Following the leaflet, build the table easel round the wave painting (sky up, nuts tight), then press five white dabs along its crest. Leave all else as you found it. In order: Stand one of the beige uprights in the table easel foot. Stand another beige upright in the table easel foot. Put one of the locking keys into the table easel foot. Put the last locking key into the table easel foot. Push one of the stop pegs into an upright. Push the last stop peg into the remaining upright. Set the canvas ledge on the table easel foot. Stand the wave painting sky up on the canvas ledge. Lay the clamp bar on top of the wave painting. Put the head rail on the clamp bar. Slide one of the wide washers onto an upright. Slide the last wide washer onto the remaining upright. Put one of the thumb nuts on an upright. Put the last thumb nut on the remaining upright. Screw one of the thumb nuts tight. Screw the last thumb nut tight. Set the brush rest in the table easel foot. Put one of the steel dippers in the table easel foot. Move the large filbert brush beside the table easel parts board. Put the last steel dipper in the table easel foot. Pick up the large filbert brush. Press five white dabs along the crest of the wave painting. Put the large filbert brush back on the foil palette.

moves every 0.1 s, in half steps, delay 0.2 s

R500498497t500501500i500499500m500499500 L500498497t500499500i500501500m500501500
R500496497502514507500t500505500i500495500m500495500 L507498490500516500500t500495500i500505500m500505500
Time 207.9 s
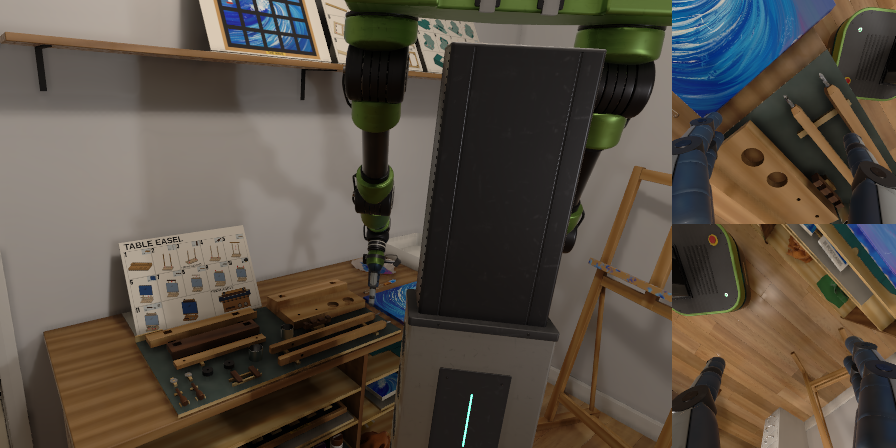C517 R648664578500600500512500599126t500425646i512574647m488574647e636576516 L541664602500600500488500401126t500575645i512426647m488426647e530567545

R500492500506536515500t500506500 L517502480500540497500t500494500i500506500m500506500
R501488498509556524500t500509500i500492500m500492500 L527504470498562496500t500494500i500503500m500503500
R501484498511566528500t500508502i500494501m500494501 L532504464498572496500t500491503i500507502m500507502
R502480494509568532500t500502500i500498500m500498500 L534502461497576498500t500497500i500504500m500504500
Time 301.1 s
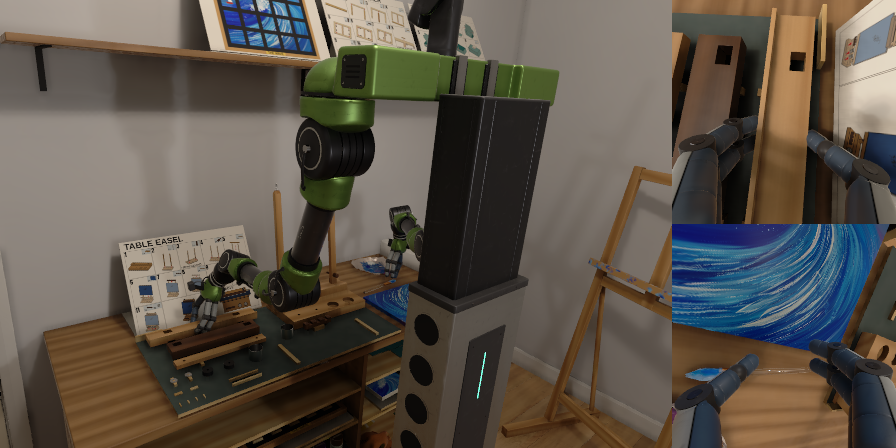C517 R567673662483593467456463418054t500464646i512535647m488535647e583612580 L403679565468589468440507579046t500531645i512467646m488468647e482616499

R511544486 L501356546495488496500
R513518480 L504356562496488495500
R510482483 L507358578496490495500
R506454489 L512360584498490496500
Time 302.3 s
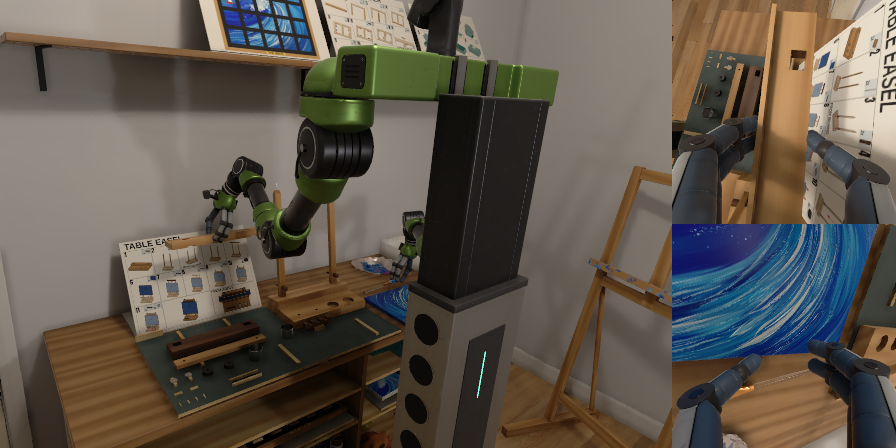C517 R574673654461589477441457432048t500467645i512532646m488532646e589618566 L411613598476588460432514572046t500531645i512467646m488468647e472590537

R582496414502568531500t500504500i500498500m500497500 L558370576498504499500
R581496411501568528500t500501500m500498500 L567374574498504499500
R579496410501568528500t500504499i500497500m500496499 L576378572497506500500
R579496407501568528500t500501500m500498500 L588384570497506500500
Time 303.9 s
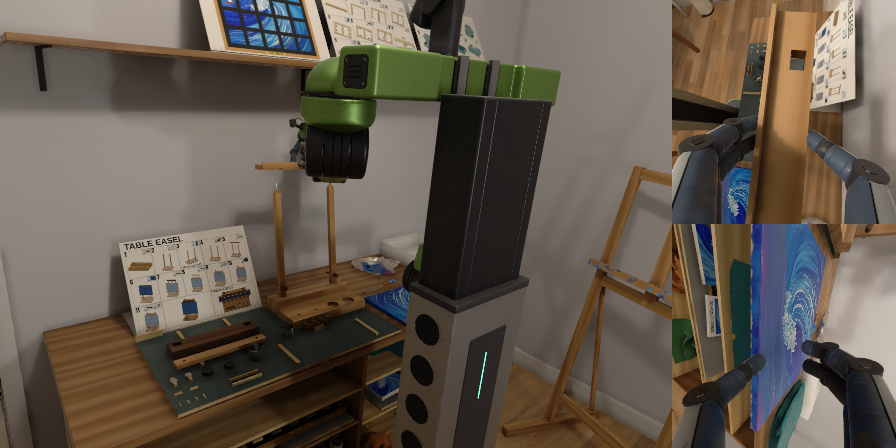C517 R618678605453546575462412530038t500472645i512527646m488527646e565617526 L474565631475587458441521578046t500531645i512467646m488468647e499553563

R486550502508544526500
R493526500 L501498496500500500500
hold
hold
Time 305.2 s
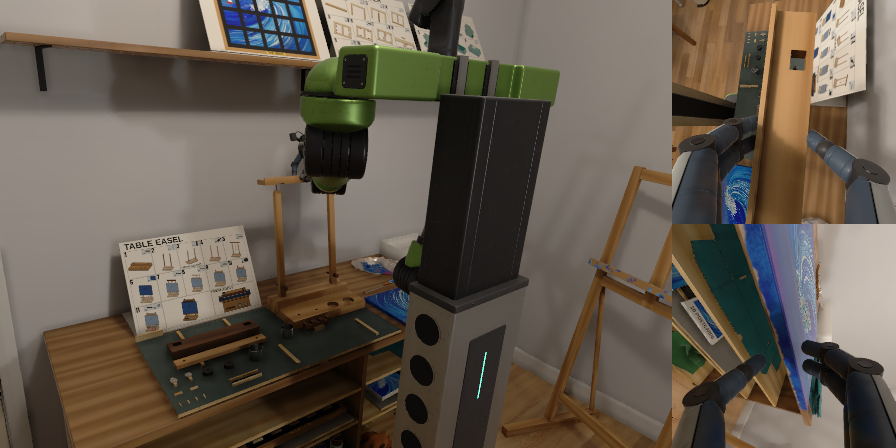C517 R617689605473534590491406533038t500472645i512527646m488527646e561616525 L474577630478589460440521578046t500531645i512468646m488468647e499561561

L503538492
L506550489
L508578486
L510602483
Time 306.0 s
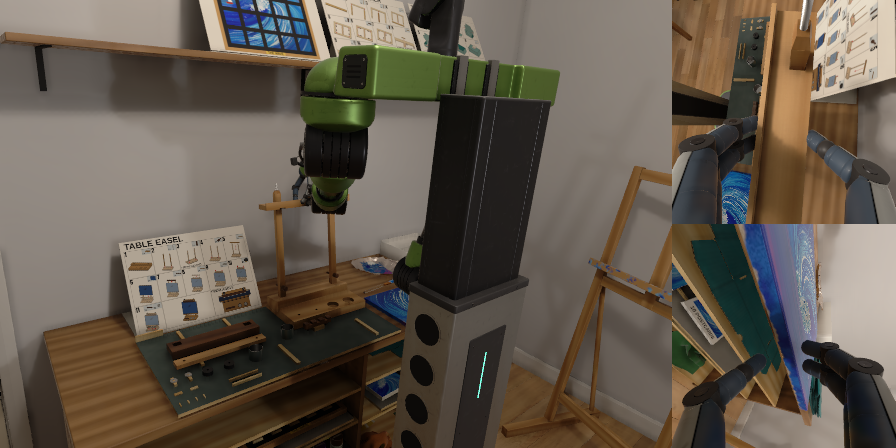C517 R617689605473534590491406533038t500472645i512527646m488527646e561616525 L476599628478589459440521578046t500531645i512468646m488468647e500575554

L511620481
L511620481
L510620483
L512620484
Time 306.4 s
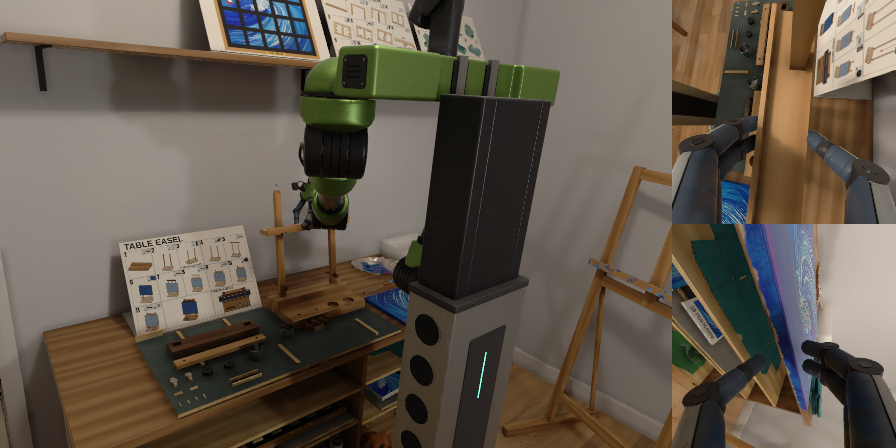C517 R617689605473534590491406533038t500472645i512527646m488527646e561616525 L478622625478589459440521577046t500531645i512468646m488468647e501584548

L512620484
L513620482
L511622481
L510604483
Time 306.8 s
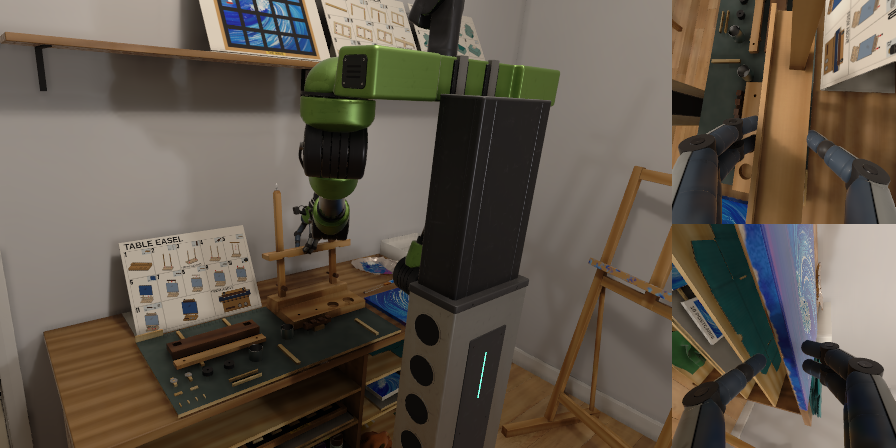C517 R617689605473534590491406533038t500472645i512527646m488527646e561616525 L480640623478589459440521577046t500531645i512468646m488468647e502588545

L507574488
L504548491
L502534494
L502524494
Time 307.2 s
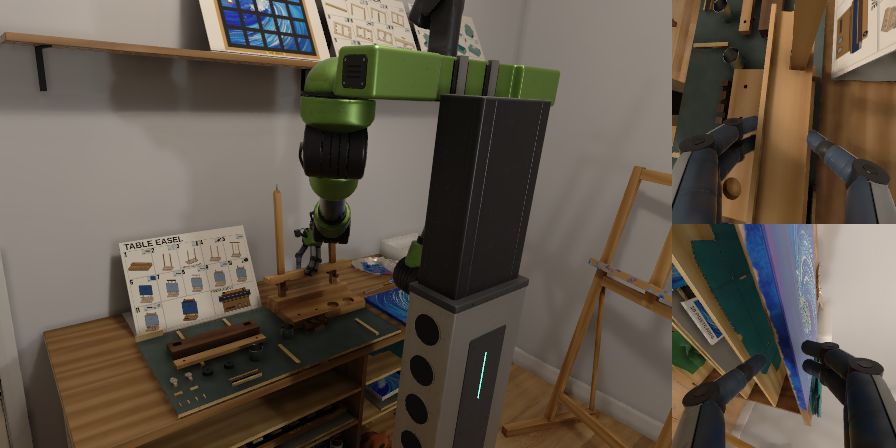C517 R617689605473535590491406533038t500472645i512527646m488527646e561616525 L481657621478589459440521577046t500531645i512468646m488468647e503589544

hold
hold
hold
hold
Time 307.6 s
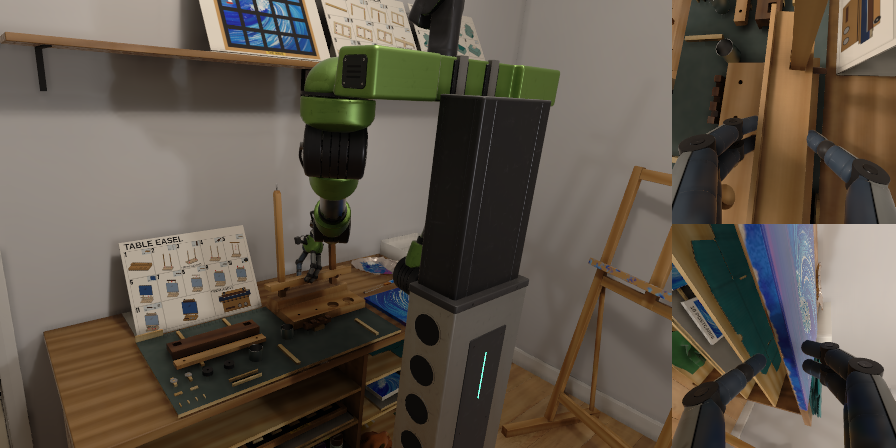C517 R617689605473534590491406533038t500472645i512527646m488527646e561616525 L482661620478589459440521577046t500531645i512468646m488468647e503588545

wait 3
L500500497t500479494i500519495m500521494
Lt500491498i500508499m500509498
Lt500501500i500499500m500499500
Lt500502500i500498500m500498500
Lt500500499i500499500m500499500
Lt500501500i500499500m500499500
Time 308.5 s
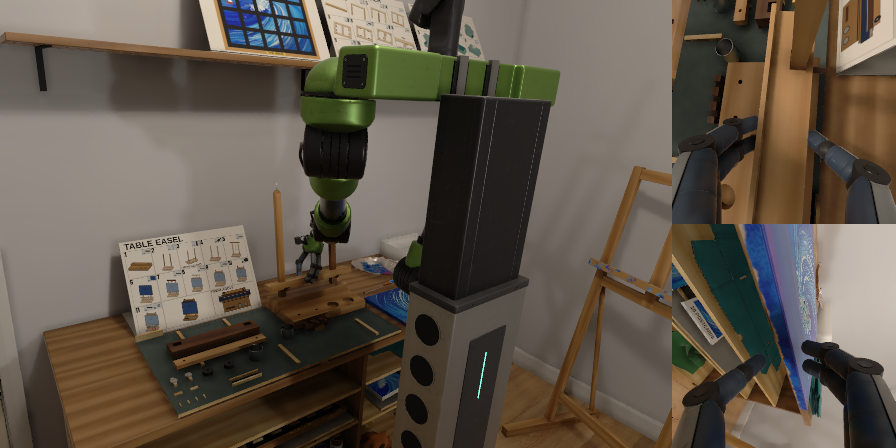C517 R617689605473534590491406533038t500472645i512527646m488527646e561616525 L482661620478589460440521578049t500532645i512466647m488467647e503588545

Lt500505500i500495500m500495500
Lt500508501i500494500m500494500
Li500496500m500495500
Lt500503501i500499500m500498500
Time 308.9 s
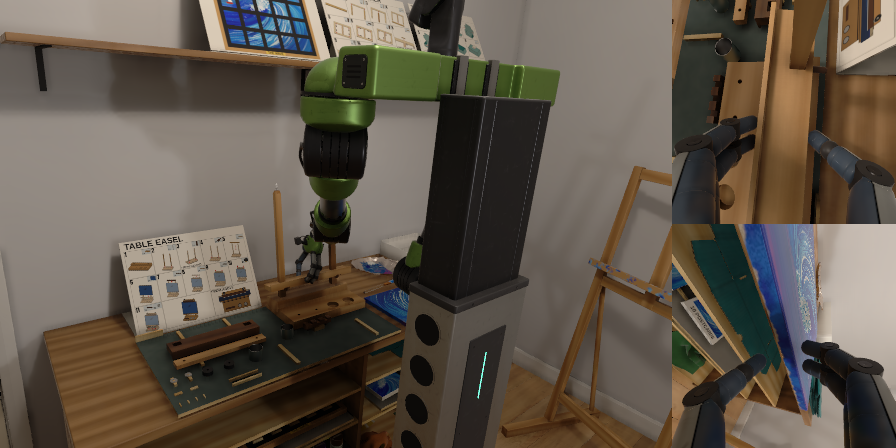C517 R617689605473534590491406533038t500472645i512527646m488527646e561616525 L482661620479589460440521578058t500537645i512462647m488463647e503588545

L500496497
L498478499
L496456502
L496454502
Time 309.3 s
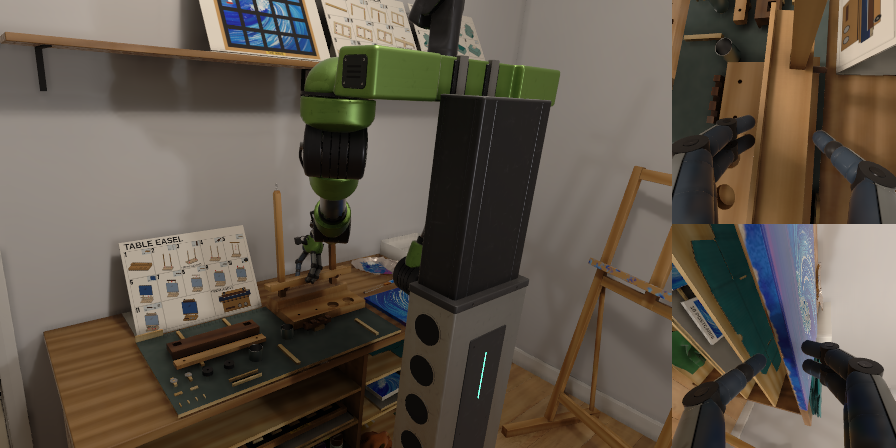C517 R617689605473534590491406533038t500472645i512527646m488527646e561616525 L482660620478589460441521578063t500540646i512461647m488461647e503588545

hold
hold
hold
hold
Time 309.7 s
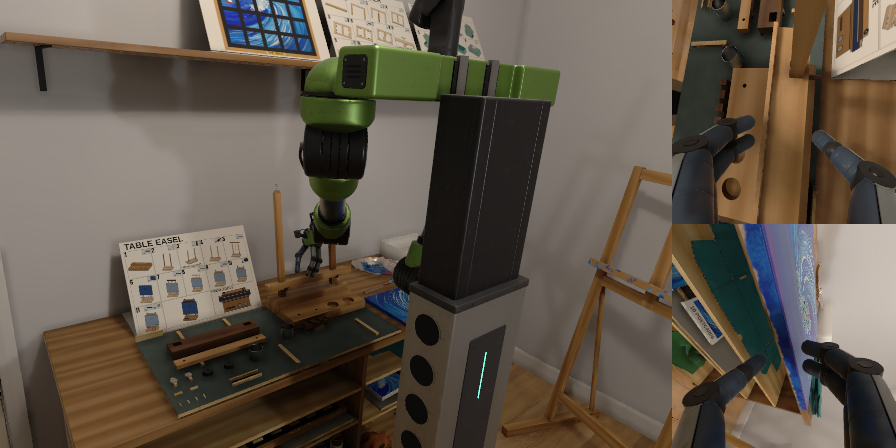C517 R617689605473534590491406533038t500472645i512527646m488527646e561616525 L481655621479589460440521578062t500540646i512461647m488461647e503589544

R498500499 L500496497
L500492497
Re506488502 L500484497e500482503
R500500497e509478504 L500474497e499470504
Re515468506 L500464497e499458504
Re518464509 L500460497e500454503
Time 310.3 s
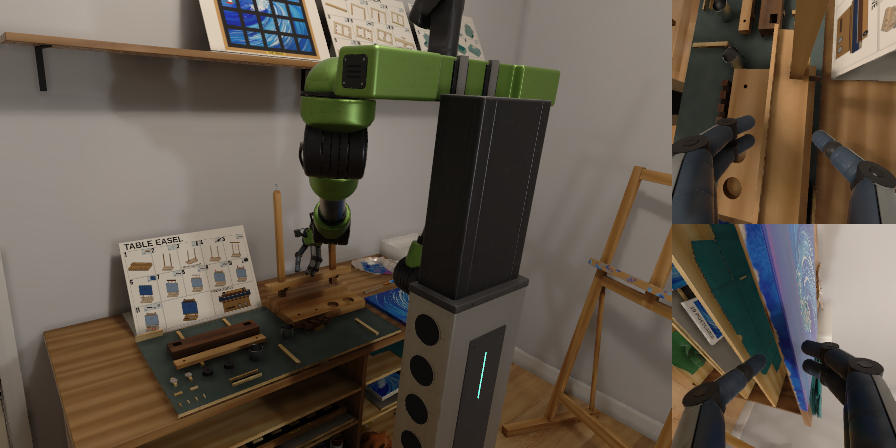C517 R617689605473534590491406533038t500472645i512527646m488527646e562615525 L481653621479589460440521578062t500540646i512461647m488461647e503587544

Re520462510 L500454497e500452503
Re523458509 L500450497e500448503
Re523458509 L500448497e500446503
Re524458511 L500448497e500448503
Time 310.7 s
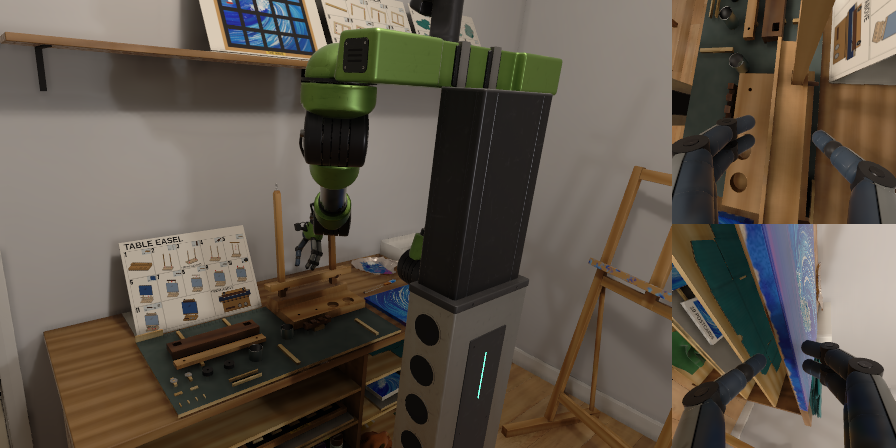C517 R617689605473534590491406533038t500472645i512527646m488527646e565608527 L481647621478589460440521578062t500540646i512461647m488461647e502580544

R501498498e524460511 L501452496e500452503
Re521464508 L501458496e499456502
R500496497e517472508 L501466496e499464502
Re512478504 L500474497e500472503
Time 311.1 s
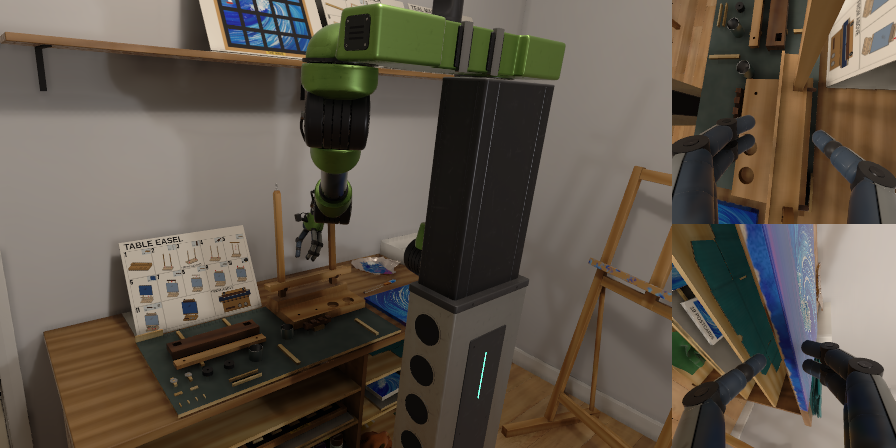C517 R617689605473534590491406533038t500472645i512527646m488527646e569602529 L481638621479589460440521578062t500540646i512461647m488461647e503572544

hold
hold
hold
R497500508512500504500
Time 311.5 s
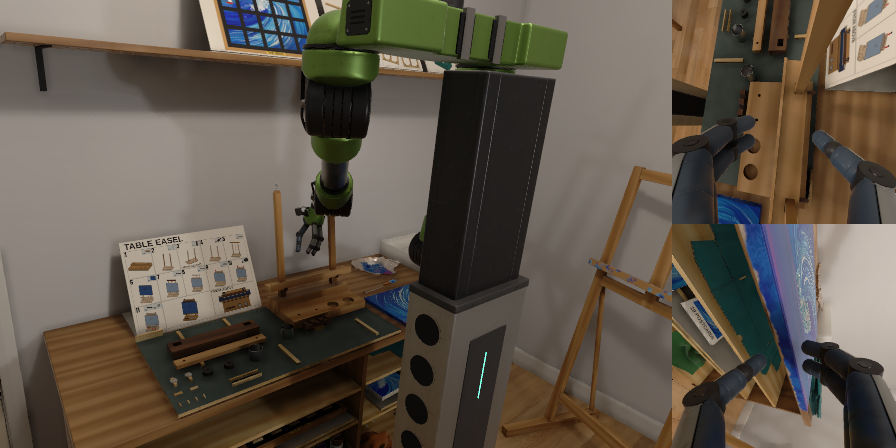C517 R617689605473534590491406533038t500472645i512527646m488527646e570599530 L481635621478589460440521578062t500540646i512461647m488461647e503569544

R491500516525500506500
R491502523536500509500
R488502523539500511500
R489502524539500511500
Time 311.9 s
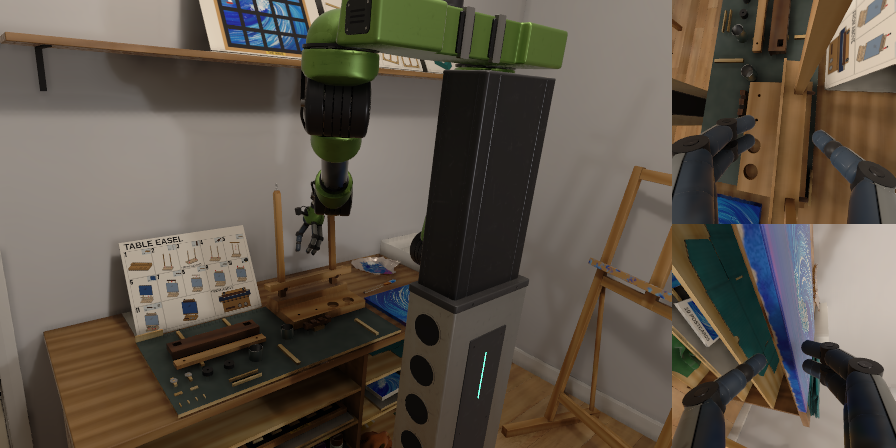C517 R616689607472526592493404525038t500472645i512527646m488527646e573600532 L481635621479589460440521578062t500540646i512461647m488461647e503569544

R489502524537500510500
R490500520525500506500
R491500516
R494498508504500501500
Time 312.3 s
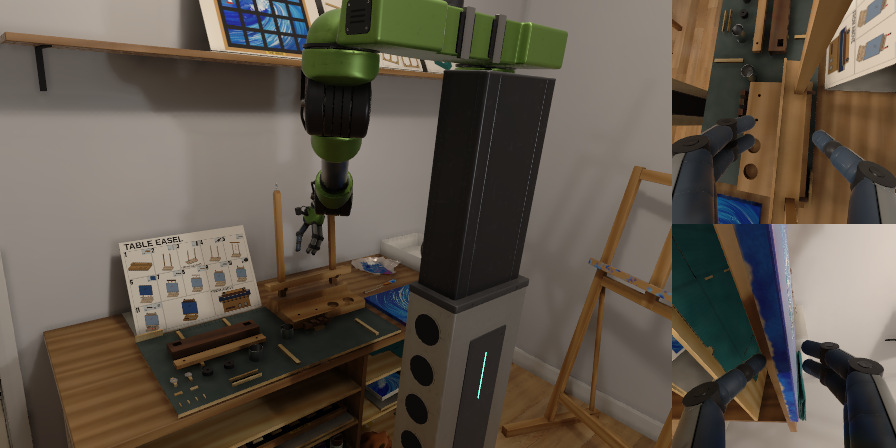C517 R614689611471504596499400504038t500472645i512527646m488527646e583601537 L481635621479589460440521578062t500540646i512461647m488461647e503569544

hold
hold
Rt500504500i500497500m500497500
Ri500496500m500496500
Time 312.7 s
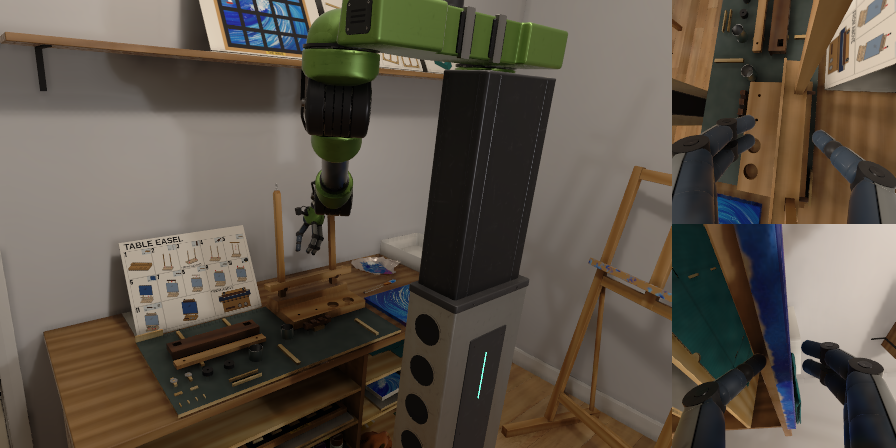C517 R613689613471500596500400500038t500472645i512527646m488527646e584601537 L481635621479589460440521578062t500540646i512461647m488461647e502569544

Rt500504500i500496500
Rt500504500i500496500m500496500
Rt500504500i500496500m500496500
Rt500504500i500496500m500496500
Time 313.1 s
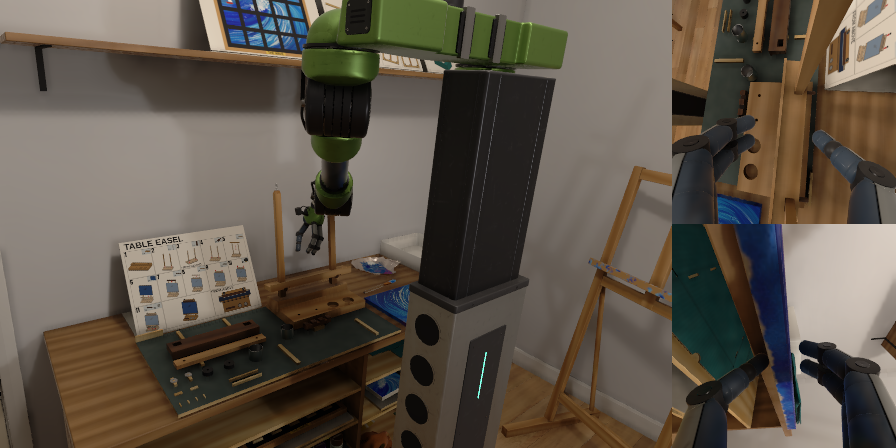C517 R613689613471500596500400500030t500476645i512523646m488523646e584601537 L481635621478589460440521578062t500540646i512461647m488461647e503569544

Rt500504500i500496500m500496500
Rt500504500i500496500m500496500
Rt500504500i500496500m500496500
Rt500504500i500496500m500496500
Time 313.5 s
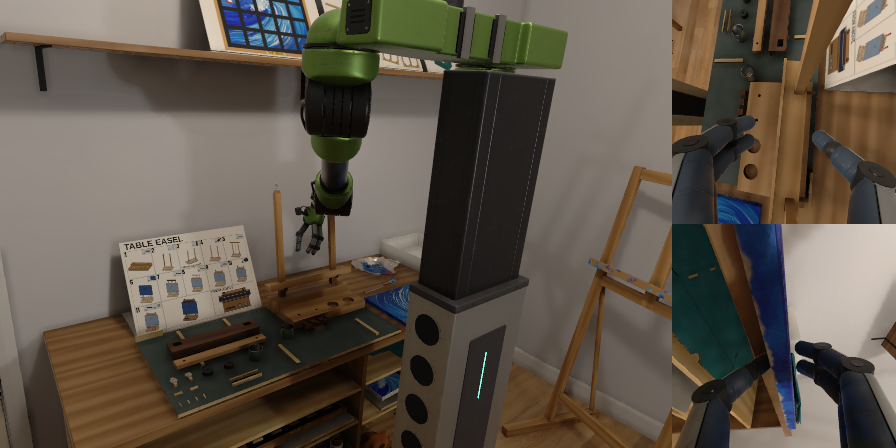C517 R613689613471500596500400500021t500481645i512519646m488519646e584601537 L481635621479589460440521578062t500540646i512461647m488461647e503569544

Rt500504500i500496500m500496500
Rt500499500i500496500m500496500
Rt500499500i500496500m500496500
Rt500501500i500501500m500501500
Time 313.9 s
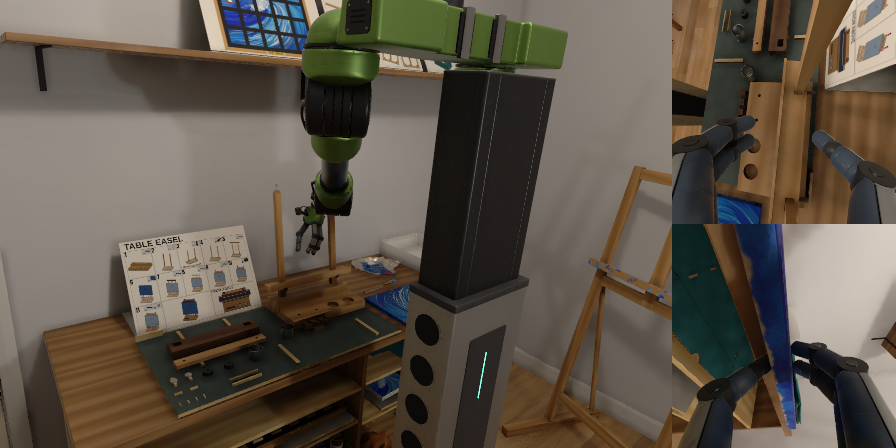C517 R613689613471500596500400500014t500484646i512515646m488515646e584601537 L481635621479589460440521578062t500540646i512461647m488461647e503569544

Rt500512495i500494497m500494497
Rt500522490i500486494m500486494
Rt500528485i500479491m500480491
R500498497t500526486i500480491m500480491
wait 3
R499472502490500493500 L500506473502500501500
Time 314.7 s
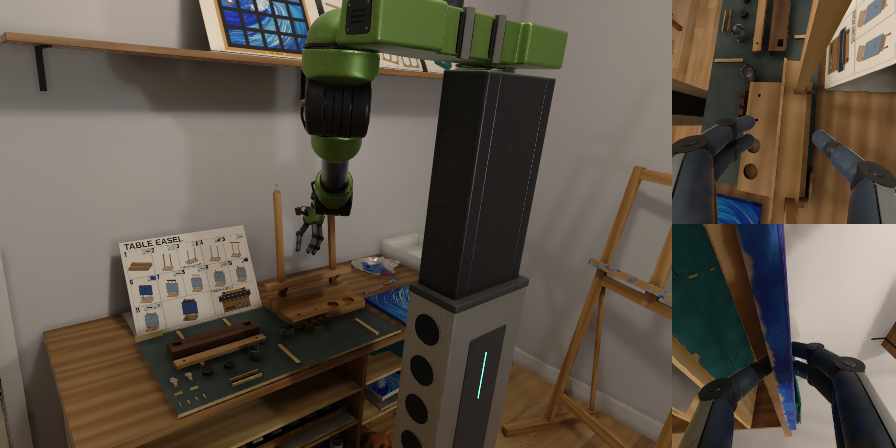C517 R613689613471500596500400500009t500486644i512513646m488513646e584601537 L481635621479589460440521578062t500540646i512461647m488461647e503569544

R496444505481500486500 L500516450502502504500
R494420508473500480500 L499526427502504504500
R496400519469496475500 L496530405504506505500
R501386533464490471500 L493536385505506506500
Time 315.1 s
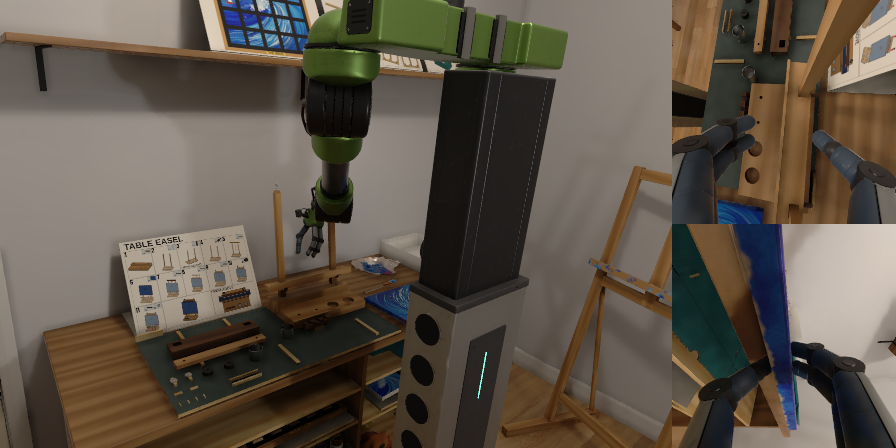C517 R613681614471513595492401511009t500486644i512513646m488513646e574600530 L481638614477589461441519579062t500540646i512461647m488461647e503576537

R504378548461486466500 L482540370505506506500
R502378558460484463500 L469542367506506505500m500501500
R492382564460484463500 L446542375508504503500
R480386567460486463500 L426542385508502503500
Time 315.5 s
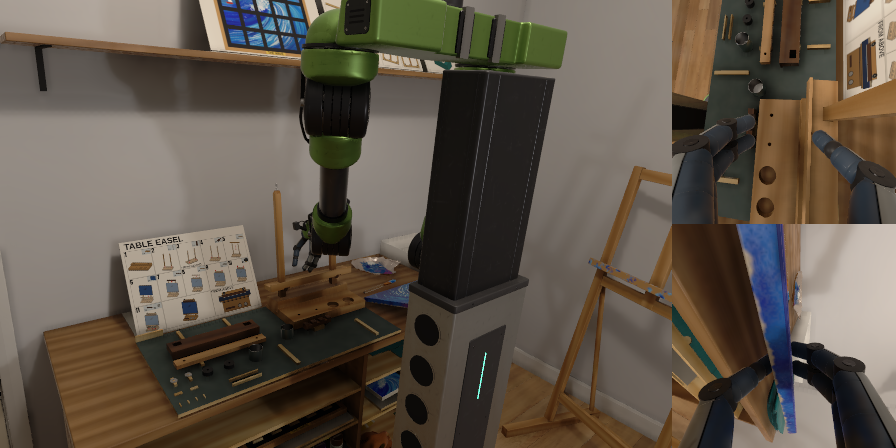C517 R612665621469537588475408529009t500486644i512513646m488513645e569597519 L479644596473590465443515581062t500540646i512461647m488461647e502592515

R464392568461490461500 L408542399507500500500
R450398567460496460500 L395544410507498500500
R440404568461498459500 L389544418507496500500
R437410568463498460500 L386546423507496500500
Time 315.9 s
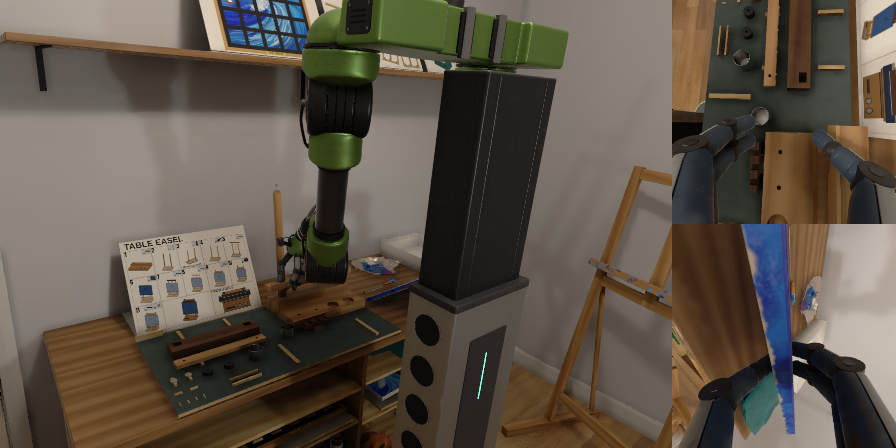C517 R607648632474562574454425547009t500486644i512513646m488513645e581599519 L465651579472591469444511582062t500540646i512461647m488461647e499599495

R452424561467486463500 L385548427510496500500
R473438550474470468500 L385548427510498500500
R494450535479456472500 L385548427510496500500
R508458526482446474500 L386548425510496503500
